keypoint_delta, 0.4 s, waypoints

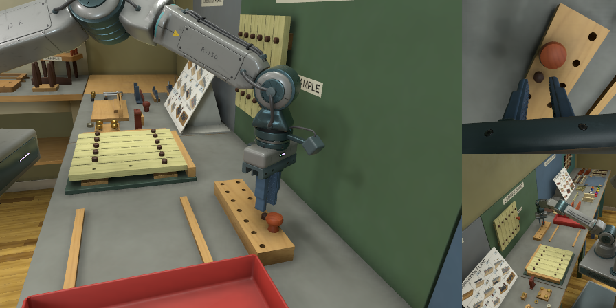R 86 331 567, 0 100 -1, -66 0 -75, 25. Base. Camera 1212, 2 38 92, 100 -5 0

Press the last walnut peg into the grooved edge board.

R501524501501500499501500499 B500500500
